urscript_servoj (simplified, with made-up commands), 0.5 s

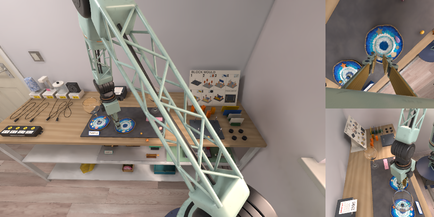R joints -12 47 106 0 27 -83, 773 164 45, 0 0 -100, -100 -9 0, 24. Torso joints 147. Base. Camera 54 172 784, 66 -34 -67, -46 -89 0
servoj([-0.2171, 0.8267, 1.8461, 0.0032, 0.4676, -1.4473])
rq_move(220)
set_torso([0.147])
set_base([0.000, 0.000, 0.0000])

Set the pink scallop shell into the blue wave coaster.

servoj([-0.2171, 0.8224, 1.8466, 0.0032, 0.4712, -1.4473])
rq_move(198)
